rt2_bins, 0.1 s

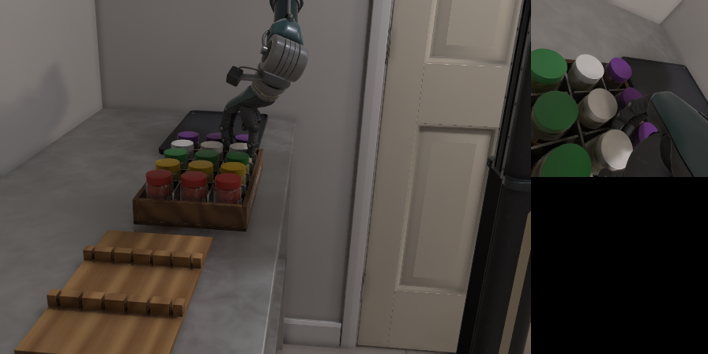R 441 -97 83, 0 0 -100, 70 -71 0, 47, tips 15 15 125, 24 77 125, 7 78 125, -10 43 56, -22 42 51. Base. Camera 316 1021 446, 6 -93 -36, -100 -8 3

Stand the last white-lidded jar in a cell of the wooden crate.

0 127 129 140 128 128 128 106 128 128 128 128 128 128 128 128 128 128 128 130 128 127 129 128 128 128
